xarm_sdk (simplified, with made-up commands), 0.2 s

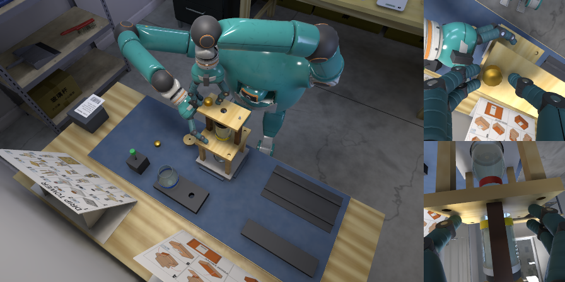R 433 -80 192, 9 78 -62, -98 18 8, 92, tips 0 -55 146, 12 54 147, -12 54 146. L 430 -92 334, 1 0 -100, -27 96 -1, 38, tips 0 28 146, 12 -27 147, -12 -27 147. Base. Camera 913 129 943, -48 -22 -85, -37 93 -3
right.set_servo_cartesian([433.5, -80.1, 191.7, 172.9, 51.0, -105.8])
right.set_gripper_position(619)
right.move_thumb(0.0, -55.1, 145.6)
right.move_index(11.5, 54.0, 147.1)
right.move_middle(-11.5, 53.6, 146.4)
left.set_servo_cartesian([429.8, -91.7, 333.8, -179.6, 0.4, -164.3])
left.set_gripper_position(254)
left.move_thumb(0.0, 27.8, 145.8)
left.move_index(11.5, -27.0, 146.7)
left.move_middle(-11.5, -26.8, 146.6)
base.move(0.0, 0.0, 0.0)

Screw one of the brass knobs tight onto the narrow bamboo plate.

right.set_servo_cartesian([432.7, -79.8, 183.1, 173.0, 50.3, -105.7])
right.set_gripper_position(519)
right.move_thumb(0.0, -52.4, 145.6)
right.move_index(11.5, 47.2, 148.4)
right.move_middle(-11.5, 54.0, 146.4)
left.set_servo_cartesian([428.9, -92.7, 331.8, -179.6, 0.4, -164.4])
left.set_gripper_position(226)
left.move_thumb(0.0, 23.8, 145.8)
left.move_index(11.5, -23.0, 146.7)
left.move_middle(-11.5, -23.8, 146.6)
base.move(-0.1, 0.2, 0.0)
